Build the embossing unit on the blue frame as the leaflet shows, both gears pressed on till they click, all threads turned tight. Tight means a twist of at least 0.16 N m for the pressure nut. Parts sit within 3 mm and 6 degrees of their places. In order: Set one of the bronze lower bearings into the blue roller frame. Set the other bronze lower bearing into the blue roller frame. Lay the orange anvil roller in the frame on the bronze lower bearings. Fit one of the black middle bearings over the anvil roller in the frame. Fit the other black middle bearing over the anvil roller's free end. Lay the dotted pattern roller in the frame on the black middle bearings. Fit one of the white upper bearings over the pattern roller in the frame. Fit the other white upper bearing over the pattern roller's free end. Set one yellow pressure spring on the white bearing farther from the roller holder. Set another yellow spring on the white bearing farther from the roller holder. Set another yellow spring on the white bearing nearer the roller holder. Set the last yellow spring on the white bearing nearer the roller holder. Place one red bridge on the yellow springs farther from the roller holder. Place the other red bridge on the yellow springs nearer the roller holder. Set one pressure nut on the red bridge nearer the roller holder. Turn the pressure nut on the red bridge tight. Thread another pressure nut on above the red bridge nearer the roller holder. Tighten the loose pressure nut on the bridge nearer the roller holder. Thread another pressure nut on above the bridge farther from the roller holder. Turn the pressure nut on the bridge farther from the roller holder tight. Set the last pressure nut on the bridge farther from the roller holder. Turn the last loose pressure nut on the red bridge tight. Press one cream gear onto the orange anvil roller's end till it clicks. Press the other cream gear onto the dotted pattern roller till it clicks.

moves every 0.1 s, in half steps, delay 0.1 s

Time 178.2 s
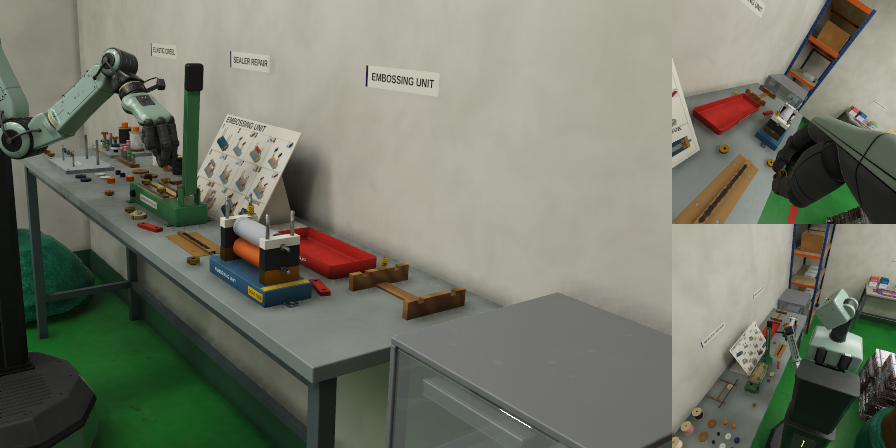C515 R400581674513599496562489423004t520543648i531567649m508566650r487552568e300578716

R544494408496510498500
R560498420496508498500
R578500430
R588502436496502498500
R588502436
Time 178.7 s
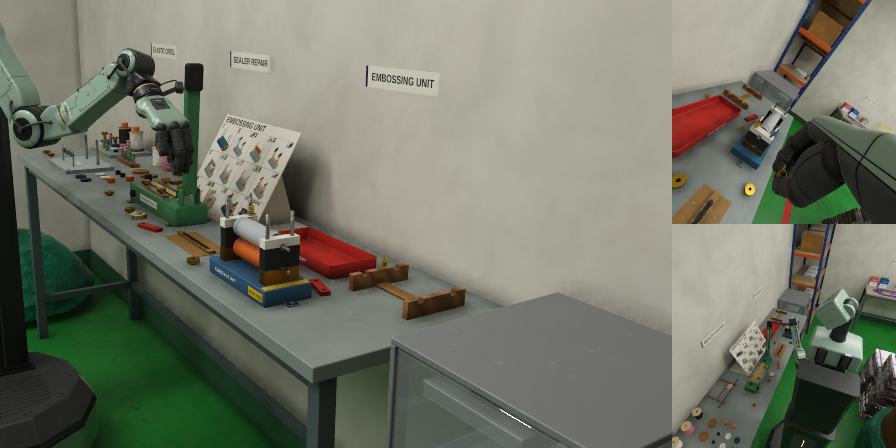C515 R415581651512599494558488419004t520543648i531567649m508566650r487552568e314569705

R584498439497502497500
R577494440
R570494442497502497500
R562496445
R556498448499502497500
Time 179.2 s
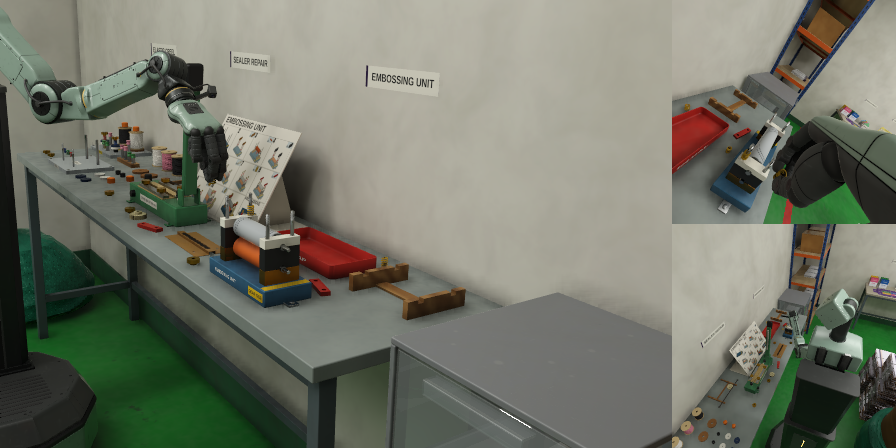C515 R436580634512599493556487418004t520543648i531567649m508566650r487552568e331551694

R541504462
R524512480
R511514496
R504504502
Rt500510497i499496499m499495498r500500499
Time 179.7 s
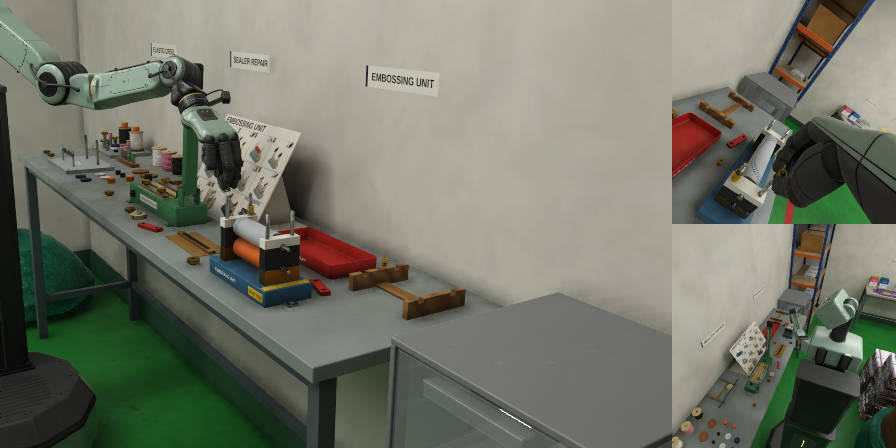C515 R443583626513599493555487418004t520543648i531567649m508566650r487552568e338540689

Rt500509497
hold
hold
R500502500
R502506501
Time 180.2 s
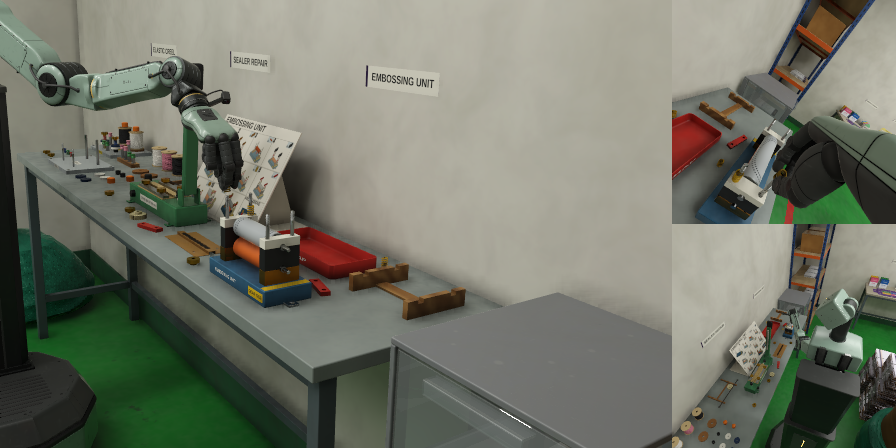C515 R444583626513599492555486418004t520543648i531567650m508566650r487552567e338540689

R501510503501500498500
R501510503
R499510502
R500510500
R500512500
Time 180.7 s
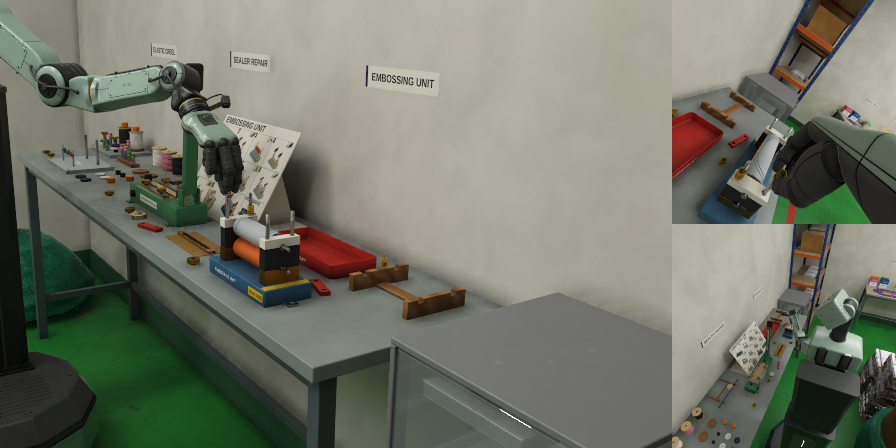C515 R444585627514599493555486418004t519543648i531567650m508566650r487552567e338541689

R500512500
R500512500
R500510500
R500510500
R500510500
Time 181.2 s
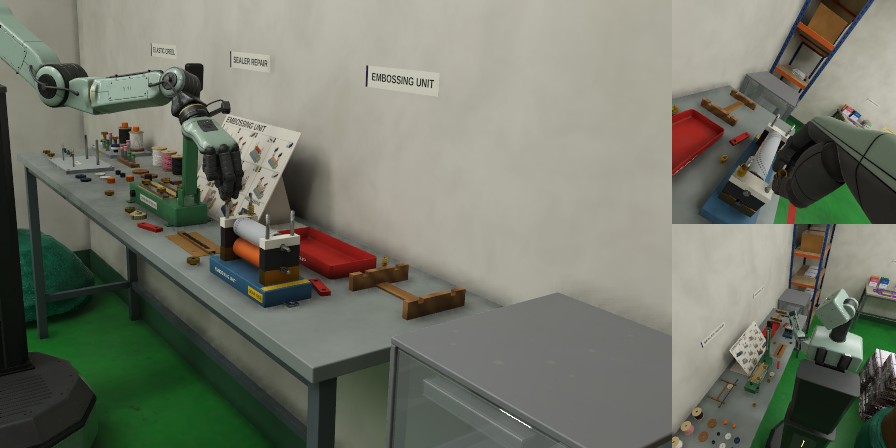C515 R444588626514599493555486418004t519543648i531567650m508566650r487552567e337541689

R499512502
R499512502
R500512500
R500516500t499510497i499495498m500495498
R500500500t499511497i498494498m500494498
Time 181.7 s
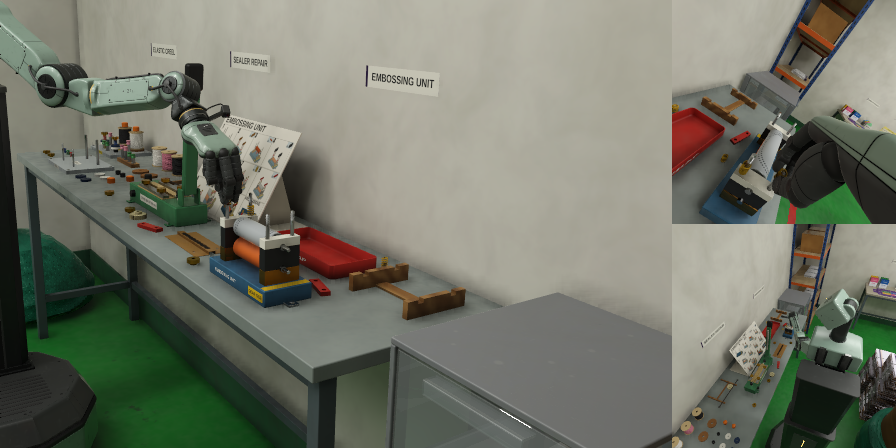C515 R444590627514599492555486418004t519544648i531567650m508566650r487552567e337541689

Rt500512497
Rm500493497
Rm500494497
hold
hold
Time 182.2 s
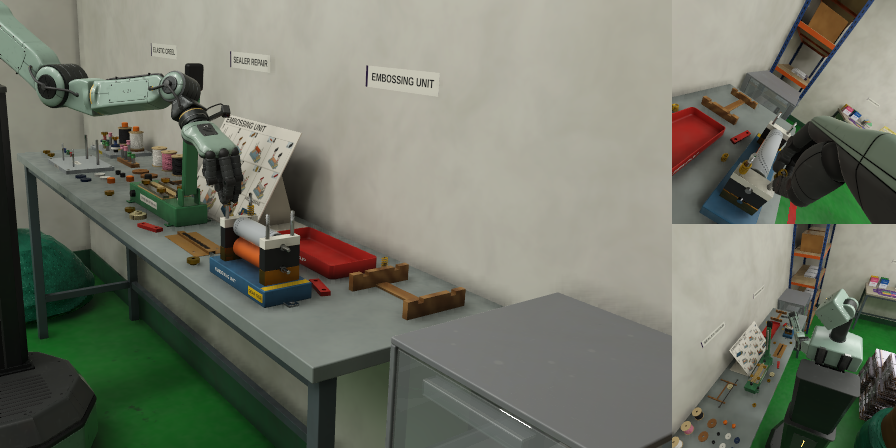C515 R444590627514599493555486418004t519544648i530567650m508566650r487552567e337541689

R498502499
R496502500497500501500
R496500498
R501500498
R503500497t500508497i499495498m500495497
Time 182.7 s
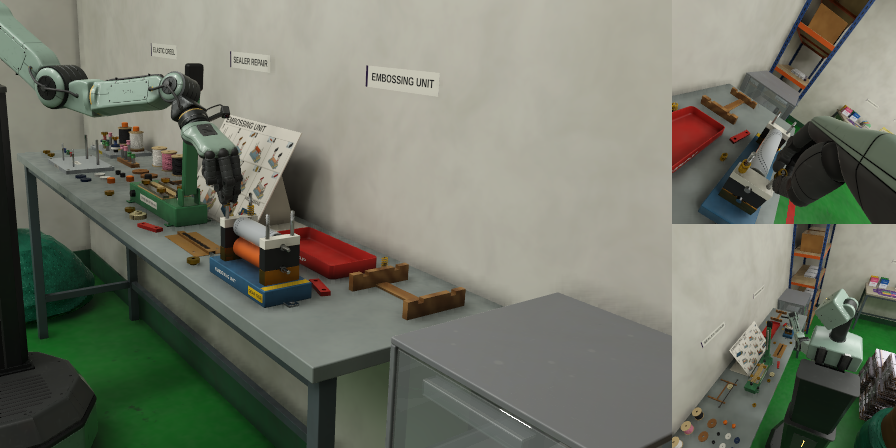C515 R443590626514599492555485418004t519544648i530567650m508567650r487552567e337542690

R505500498
R504498500
R503498503i499496499m500496498
R500498504t501511497
R498498504t501512497i499495499m500494498
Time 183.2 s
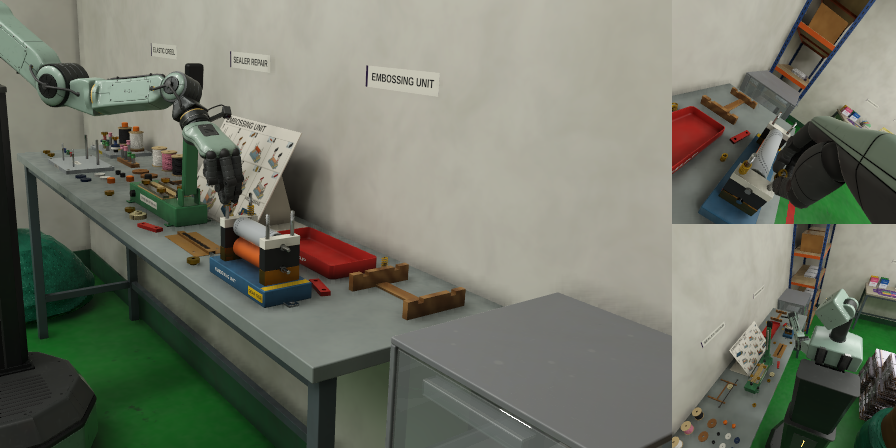C515 R444591627513599492555486418005t519543648i530566650m508567649r487552567e338541690

R499500502t501513496i499494498
R498502499m499493497
hold
R501500498
Rt501508497i499496498m500495497
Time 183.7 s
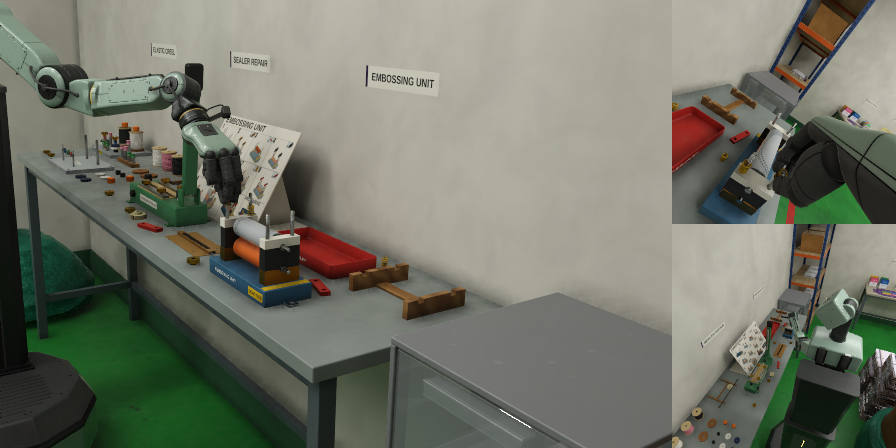C515 R444591627514599492555485418004t519544648i531567650m508567650r487552567e337541690

hold
R500500500m500495498
R500504500
R500510500
R500512500
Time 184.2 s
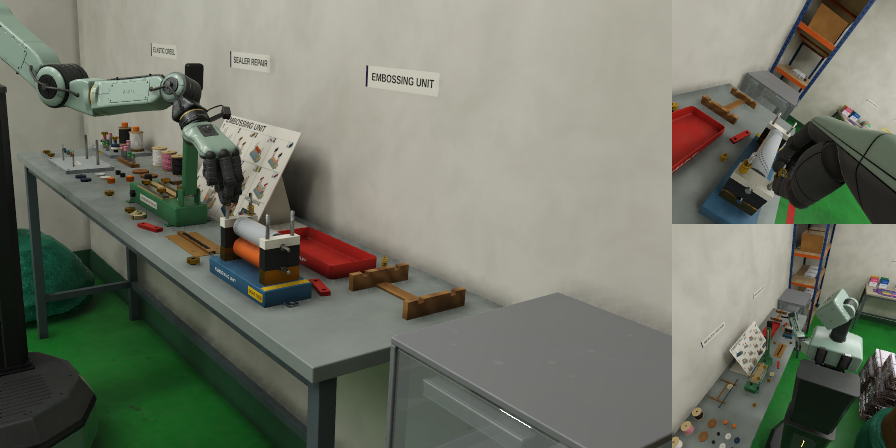C515 R444591627513599492555485418004t519543648i531567649m508566650r487552567e337541690

R500512500
R500512500
R500512500
R500510500
R500510500
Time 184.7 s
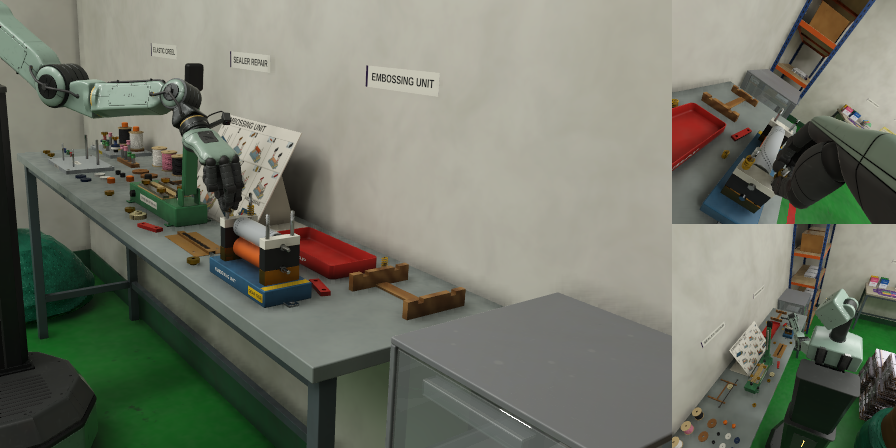C515 R444594626513599492555485418005t519543648i531567649m508566650r487552567e337541690

R498512499
R500512500
R500510500t500507498m500496498
R500504500t500503499i500499499m500499499
Rt500499500i500501500m500501500
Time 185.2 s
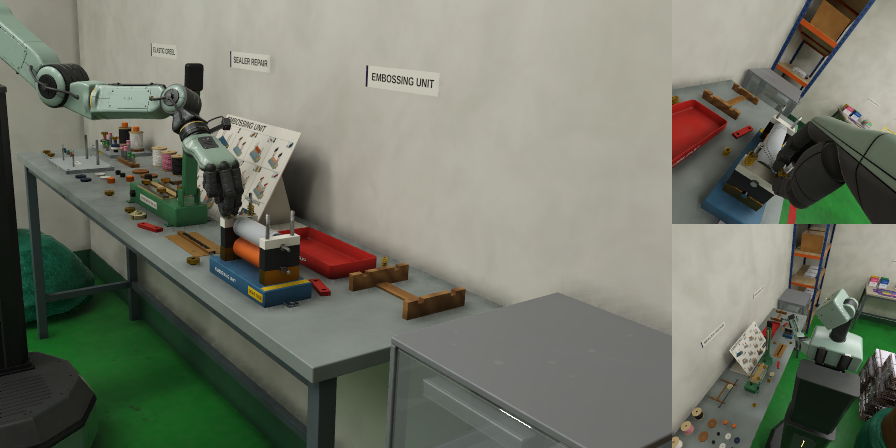C515 R444597626513599492555485418005t519543648i531567649m508566650r487552567e338541690

hold
Rt500499500i500501500m500501500
Rt500499500i500501500m500501500
Rt500498500i500503500m500503500
Rt500493500i500508500m500509500r500499503
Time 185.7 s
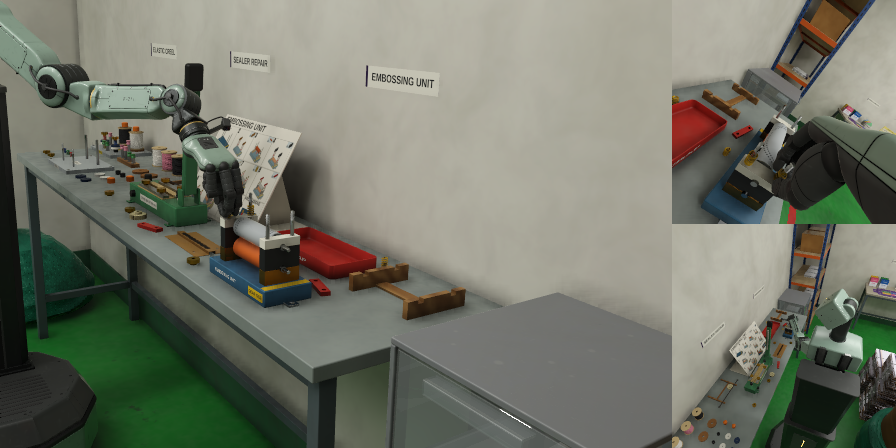C515 R444597626514599492555485418009t519541648i531569650m508569650r487552567e337541690

Rt500491500i500510500m500511500r500498506
Rt500494500r500499506
Rr500499507
Rm500501500r500499506
Rr500499505
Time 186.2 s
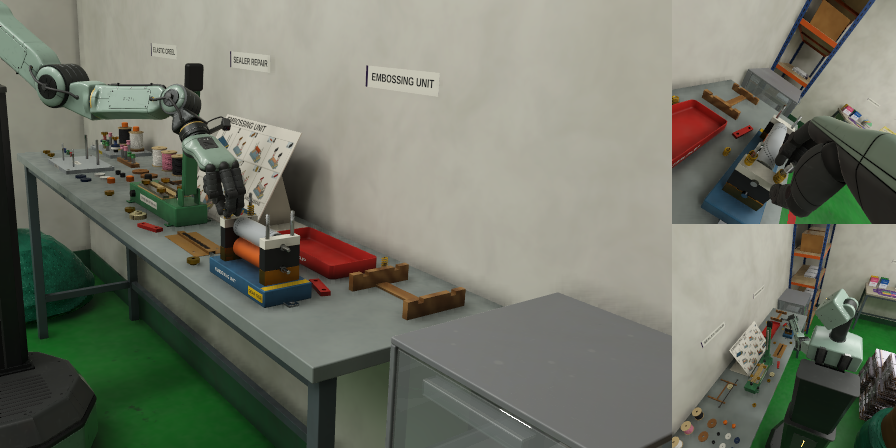C515 R444597626514599492555485418028t519533648i531579650m508580650r487550575e337541690

Rr500499503
Rr500499502
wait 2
R497472503
R494440504
R491418505
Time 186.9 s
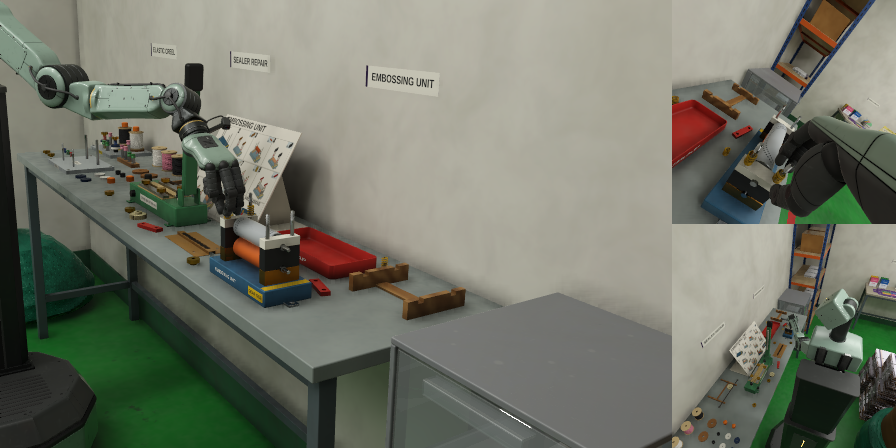C515 R443595627514599492555485418028t519533648i531579650m508580650r487548580e337542690

R492410503
R495416502
R498432499
R500462500
R500488500
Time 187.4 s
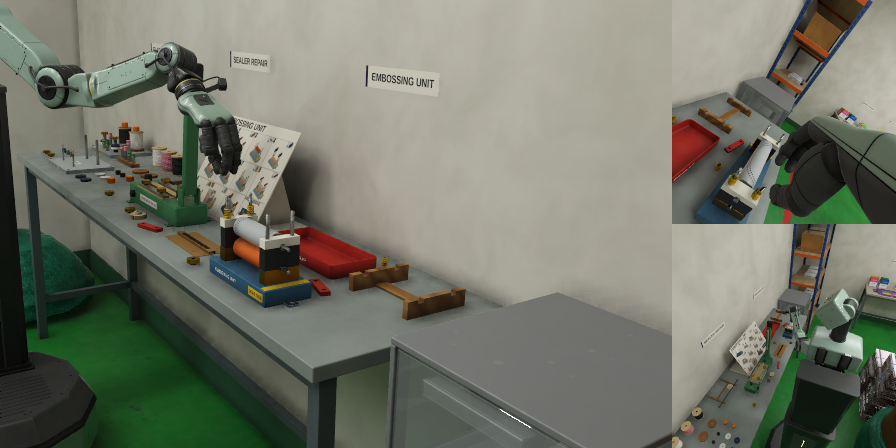C515 R442573627514599491555485418028t519533648i531579650m508580650r487548580e337541690

hold
hold
hold
B503500500
B508500500
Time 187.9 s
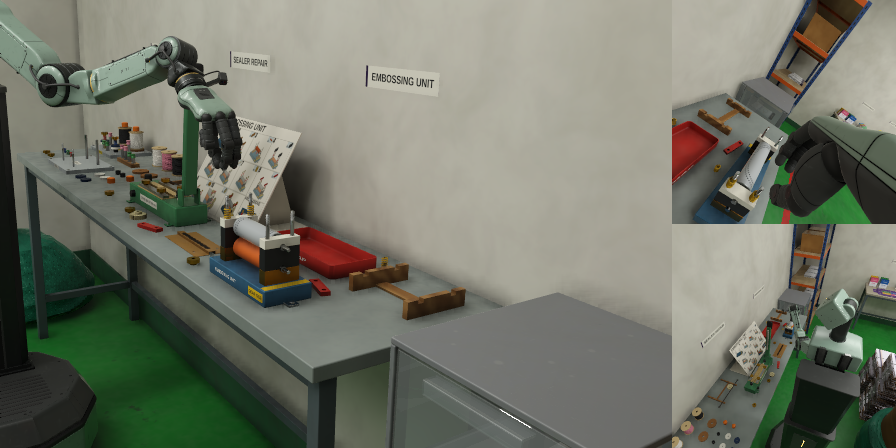C515 R442572627513599492555485418028t519533648i531579650m508580650r487548580e338541690

B514500500
B519500500
B525500500
B530500499
B535500499
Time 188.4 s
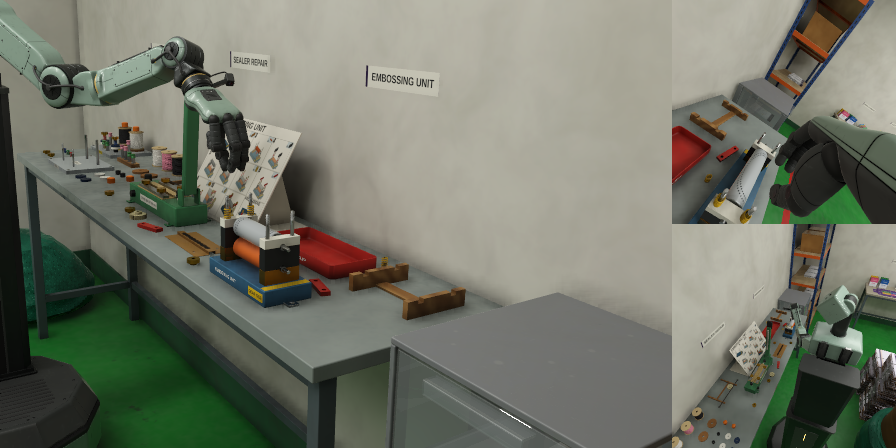C515 R448572619514599491555485418028t519533648i531579650m508580650r487548580e343541682

B540500500
B544500500
B548500500
B552500499
B555500499
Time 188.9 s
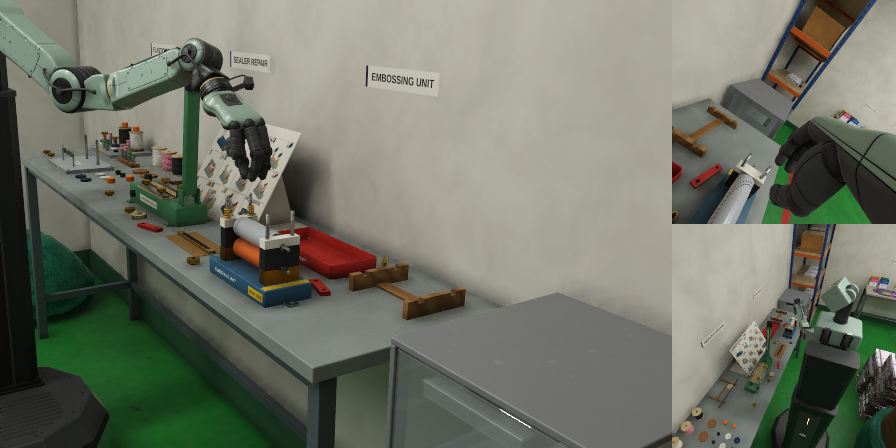C515 R461572599514599491555485418028t519533648i531579650m508580650r487548580e355541664

B557500499
B560500500
B562500500
B563500500
B564500499
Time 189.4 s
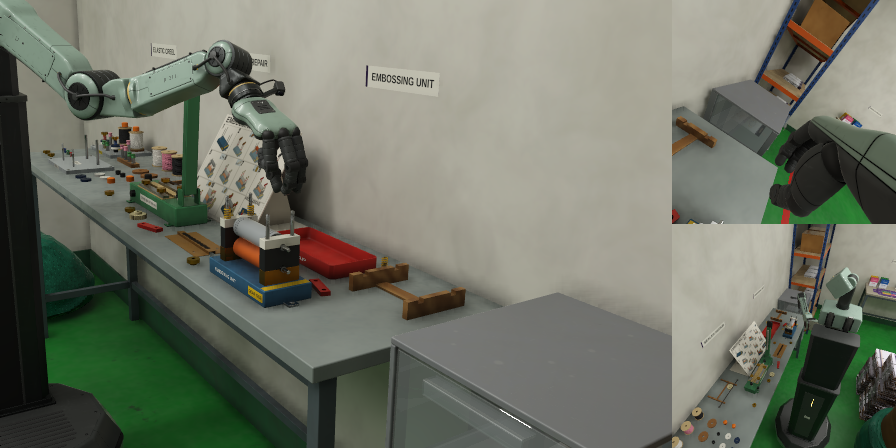C515 R480572571514599491555485418028t519533648i531579650m508580650r487548580e374541637

B565500499
B565500500
B563500500
B562500499
B561500499
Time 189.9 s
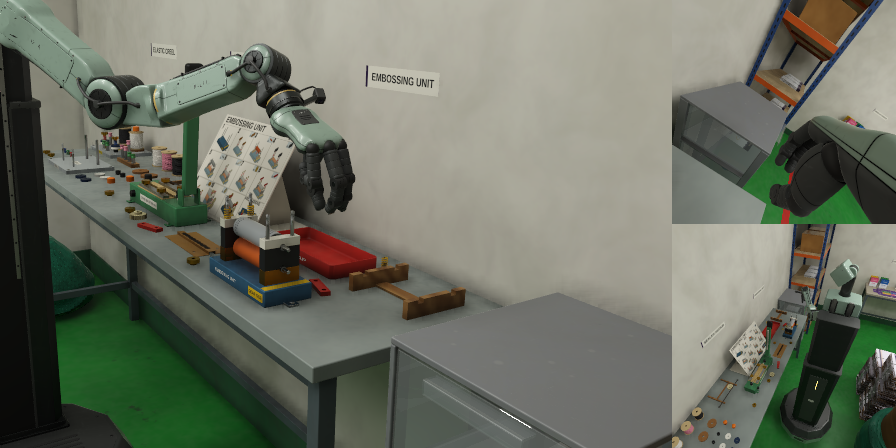C515 R500572541513599492555486418028t519533648i531579650m508580650r487548580e394541607

B558500500
B555500500
B553500500
B550500499
B546500499
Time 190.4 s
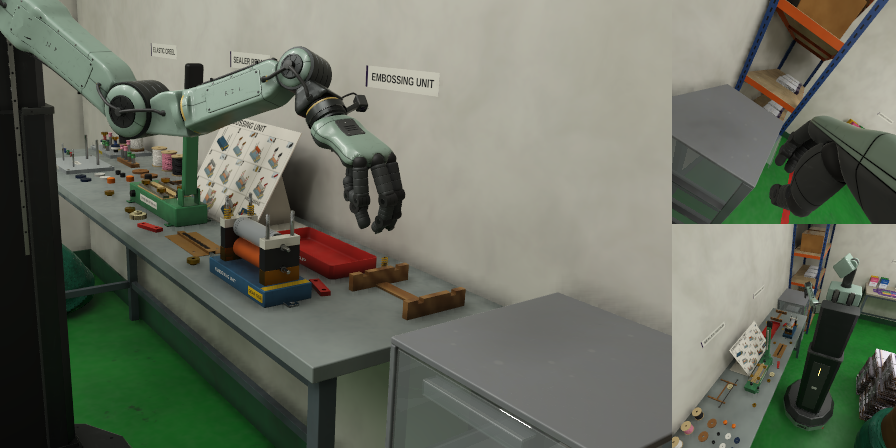C515 R517572515513599492555486418028t519533648i531579650m508580650r487548580e412541580

B541500500
B536500500
B531500500
B526500500
B521500500
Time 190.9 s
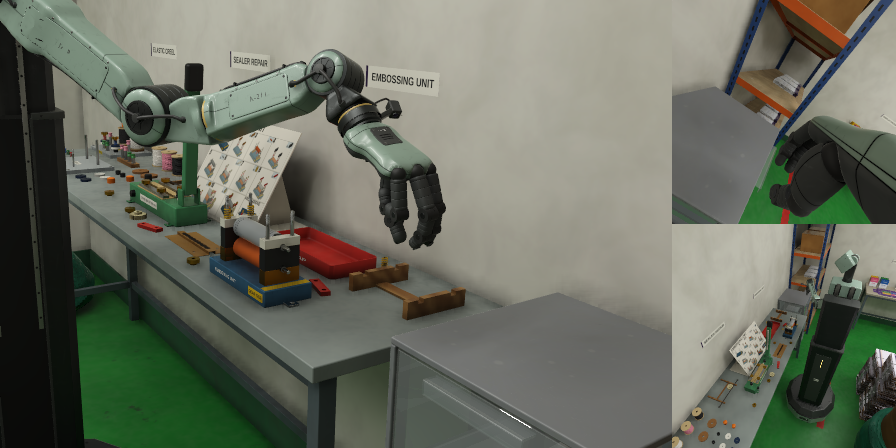C515 R528572498513599492555486418028t519533648i531579650m508580650r487548580e424541562

B516500500
B510500500
B505500500
hold
hold
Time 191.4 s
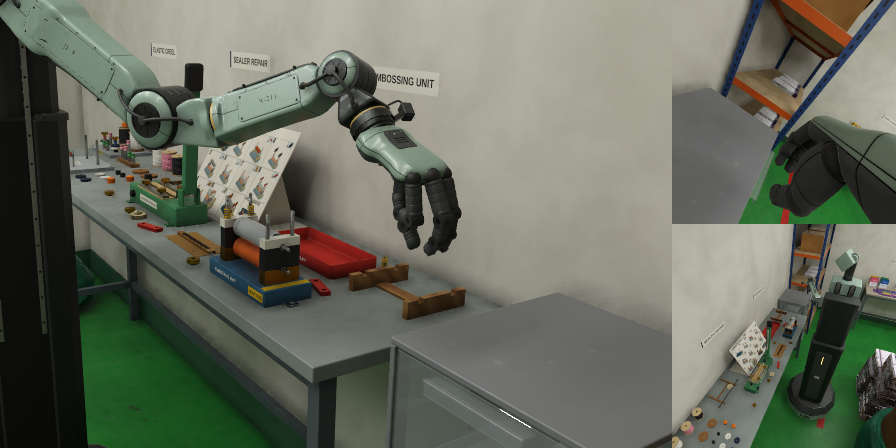C515 R532572492513599492555486417028t519533648i531579650m508580650r487548580e428541555

hold
hold
R505510524502500501500
R507520553504500502500
R510526577505502502500
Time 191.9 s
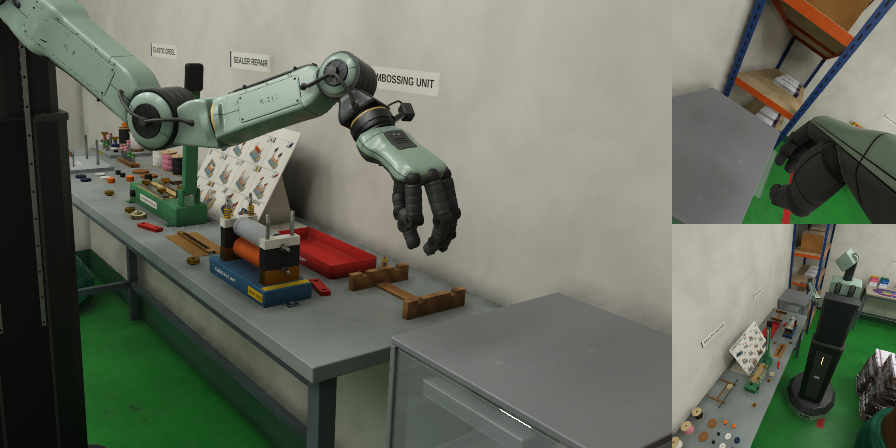C515 R532573496513599493555487417028t519533648i531579650m508580650r487548580e428541556

R511532588505502502500
R509534594505502504500
R505536594507502505500
R500532594507502505500
R497532595507502505500
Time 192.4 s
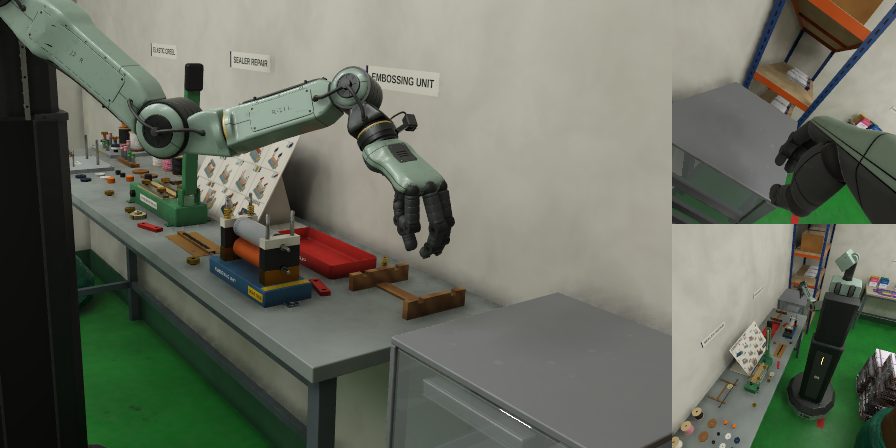C515 R534582521510599497553493416028t519533648i531579650m508580650r487548580e428547568

R495532596505502504500
R490532596505502504500
R489532595505504504500
R485532594505504504500
R480530594503504503500
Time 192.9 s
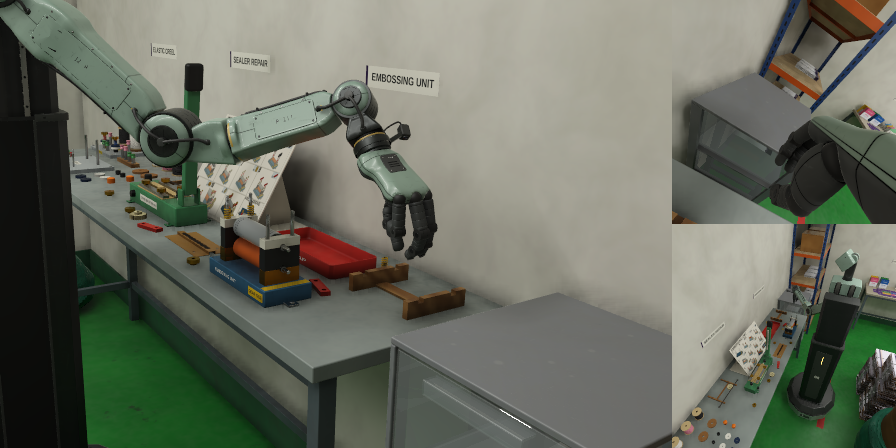C515 R532591548506600501551498414028t519533648i531579650m508580650r487548580e426553581

R476530594502504505500
R474530593503504503500
R470530592503504503500
R465528589502504505500
R460528590500504504500
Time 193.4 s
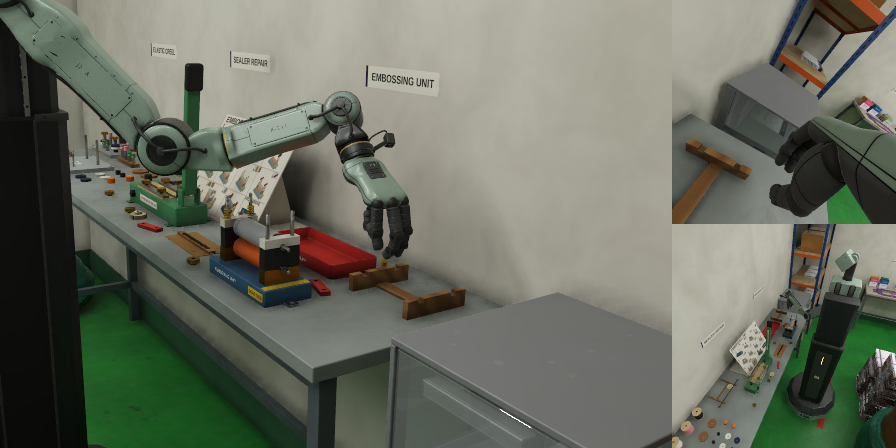C515 R524600574503600503547501412028t519533648i531579650m508580650r487548580e420559593

R459528589501506503500
R455526587501506503500
R449524585498506504500
R446524583498506504500
R443524580497506501500
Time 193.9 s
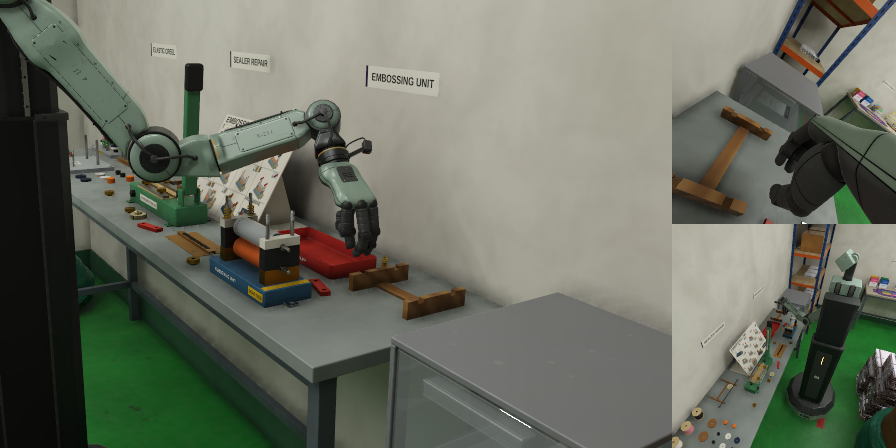C515 R511607599501600502542501409028t519533648i531579650m508580650r487548580e412565604

R439524578497506501500
R433524573497506501500
R428524569497506501500
R426524564496506500500
R425526556496506500500
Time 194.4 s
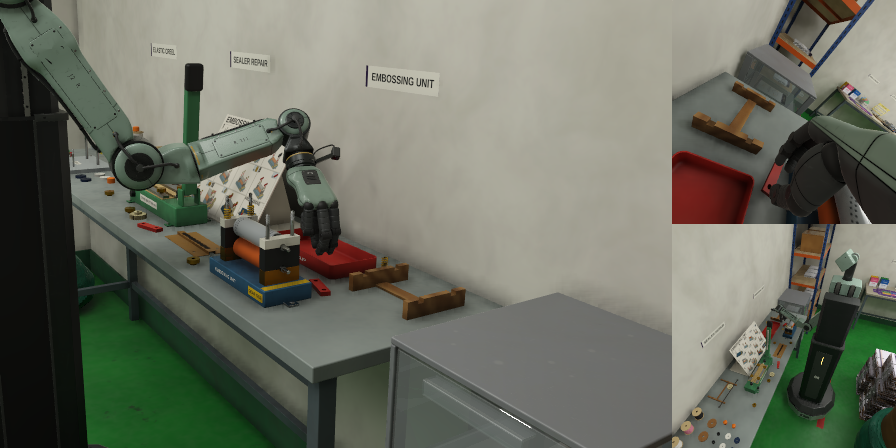C515 R493614619502600498537497407028t519533648i531579650m508580650r487548580e400572612

R432522544496504500500
R447516531496504500500
R470510518
R491504505
hold
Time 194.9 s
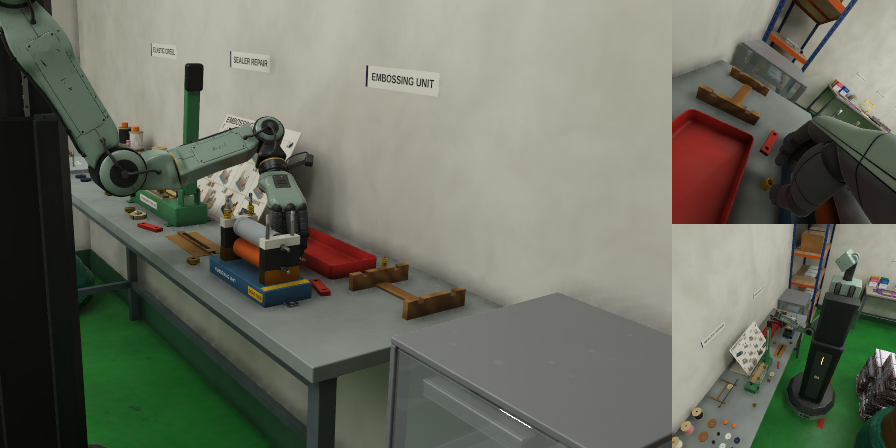C515 R478618628503600494533494406028t519533648i531579650m508580650r487548580e390576615

hold
hold
hold
R501516498
R501532498
R501538498
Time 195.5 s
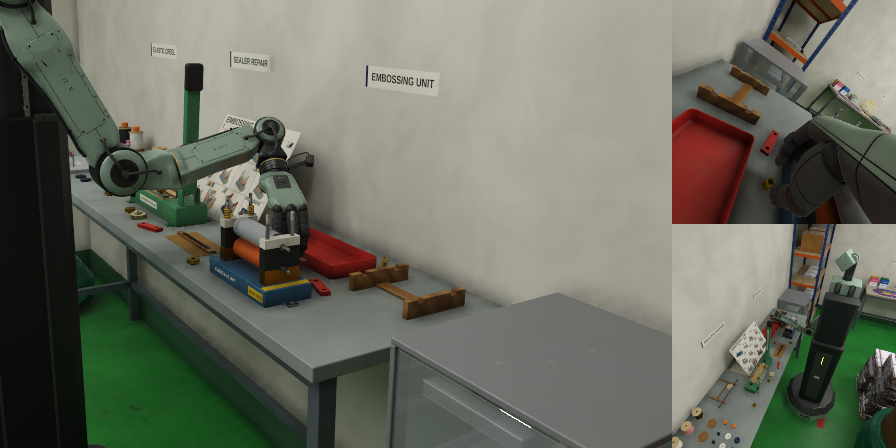C515 R479619628502600494533494406028t519533648i531579650m508580650r487548580e390576615

R501536498
R499532497
R499526497
hold
R498504499
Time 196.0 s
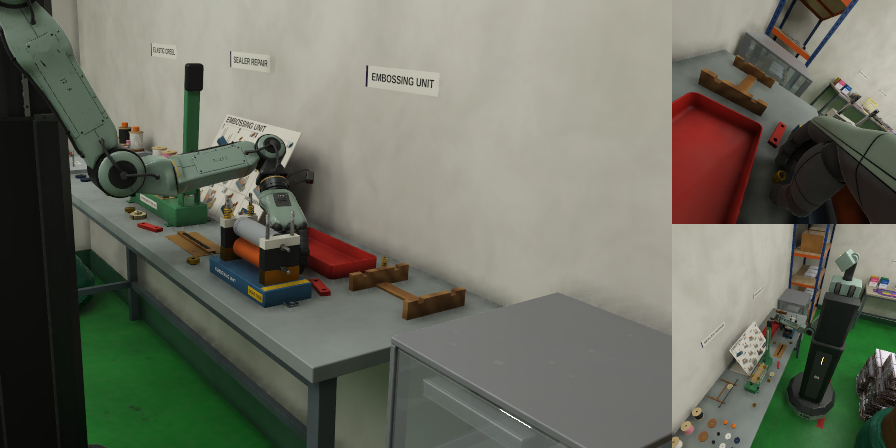C515 R479629627502600494533494406028t519533648i531579650m508580650r487548580e389576614

hold
Rm500498500
R500500500499500502500t501504500i500496500m500495500
Rm500495500
R500498500500500500500m500495500
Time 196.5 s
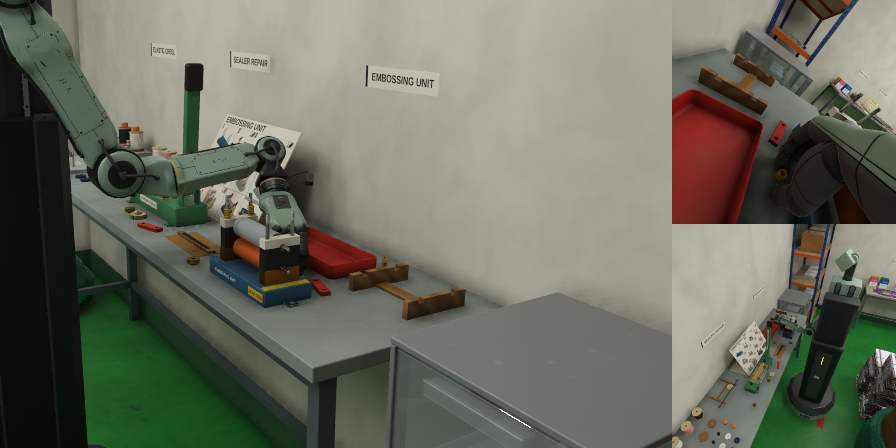C515 R479629627502600494533494406026t519533648i531579650m508578650r487548580e389576614

R500498500t500503501i500496501m500495500
Rm500495500
Rt500503500i500495500m500495500
Rt500506500i500493500m500495500
Ri500493500m500495500
